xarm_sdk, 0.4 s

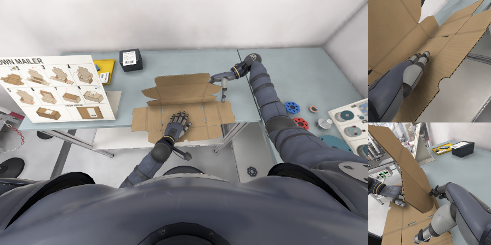R 493 -151 946, -67 38 -64, 49 87 0, 96, tips 15 -12 123, 21 99 126, 4 106 125, -13 107 122, -28 104 102. L 364 10 809, 28 -11 -95, -88 36 -30, 30, tips 55 -104 74, 27 -143 97, 4 -154 101, -18 -145 98, -40 -122 87. Base. Head -2 64. Camera 111 -2 1448, 44 -2 -90, -4 -100 0
right.set_servo_cartesian([493.3, -150.9, 946.3, 179.7, -50.5, 150.9])
right.set_gripper_position(850)
right.move_thumb(14.8, -12.3, 122.8)
right.move_index(21.4, 99.0, 125.8)
right.move_middle(4.0, 106.4, 125.3)
right.move_ring(-12.5, 106.7, 121.6)
right.move_little(-28.1, 104.4, 102.2)
left.set_servo_cartesian([363.5, 10.0, 808.7, -162.7, 0.3, -112.0])
left.set_gripper_position(262)
left.move_thumb(55.2, -103.9, 74.0)
left.move_index(27.0, -143.1, 97.2)
left.move_middle(4.3, -154.0, 101.1)
left.move_ring(-17.6, -144.7, 98.0)
left.move_little(-39.9, -122.0, 86.6)
base.move(0.0, 0.0, 0.0)
head.move(-2.4, 64.1)

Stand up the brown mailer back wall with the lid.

right.set_servo_cartesian([455.4, -153.0, 913.9, 179.8, -34.0, 151.3])
right.move_thumb(14.9, -12.4, 122.8)
right.move_index(21.2, 93.5, 127.2)
right.move_middle(3.9, 106.3, 125.3)
right.move_ring(-12.6, 106.7, 121.6)
right.move_little(-28.2, 104.3, 102.2)
left.set_servo_cartesian([358.2, 11.7, 794.1, -167.2, 0.2, -112.3])
left.set_gripper_position(132)
left.move_thumb(55.2, -104.0, 74.0)
left.move_index(27.8, -136.3, 104.0)
left.move_middle(6.3, -134.9, 117.2)
left.move_ring(-17.8, -141.7, 100.9)
left.move_little(-39.9, -124.0, 83.5)
base.move(0.1, 0.0, 0.0)
